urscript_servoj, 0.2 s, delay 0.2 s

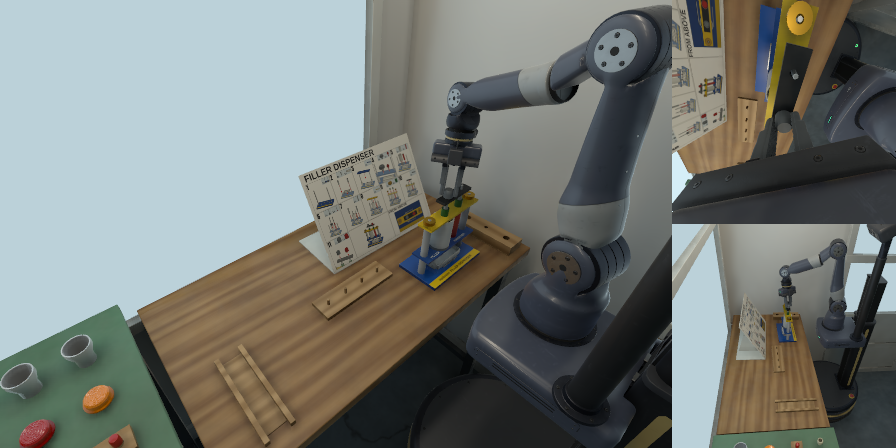R joints 12 15 98 10 76 45, 390 -29 261, -12 20 -97, -87 -50 0, 22. Torso joints 527. Base. Camera -45 682 778, 62 -49 -62, -64 -77 -3
servoj([0.2074, 0.2675, 1.7150, 0.1806, 1.3224, 0.7828])
rq_move(203)
set_torso([0.527])
set_base([0.000, 0.000, 0.0000])

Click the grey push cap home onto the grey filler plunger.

servoj([0.2085, 0.2817, 1.7343, 0.1823, 1.2888, 0.7757])
rq_move(226)
set_base([0.000, 0.000, 0.0001])
